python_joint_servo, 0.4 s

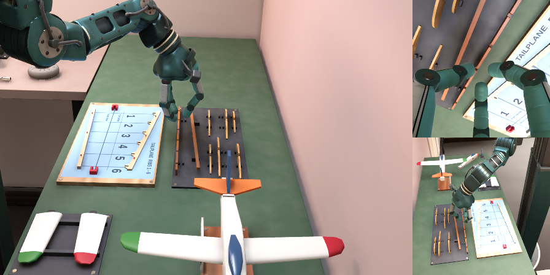R joints -64 0 95 -36 -70 -120, 294 284 72, 6 2 -100, -98 -16 -6, 21, tips 0 -18 152, 16 9 153, -16 9 152. Torso joints 834. Base. Camera 506 -755 598, -12 87 -49, 99 16 4
arm.servo_j([-1.116, -0.002, 1.652, -0.633, -1.219, -2.097])
arm.gripper.move(0.021)
arm.move_thumb(0.000, -0.018, 0.152)
arm.move_index(0.016, 0.009, 0.153)
arm.move_middle(-0.016, 0.009, 0.152)
torso.move(0.834)
base.move(0.000, 0.000, 0.000)

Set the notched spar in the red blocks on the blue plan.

arm.servo_j([-1.119, 0.001, 1.627, -0.633, -1.196, -2.097])
arm.move_thumb(0.000, -0.018, 0.153)
arm.move_index(0.017, 0.009, 0.153)
arm.move_middle(-0.017, 0.009, 0.153)
